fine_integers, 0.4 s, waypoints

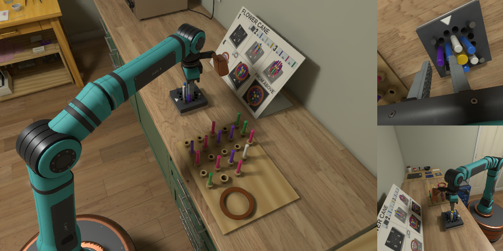R 645 426 116, 0 0 -100, 0 100 0, 28. Camera 444 -363 861, 15 62 -77, 97 -24 0
64491,42591,11607,8,-31404,-34,2768

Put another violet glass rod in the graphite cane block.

68003,28536,12965,11,-31411,-35,2768
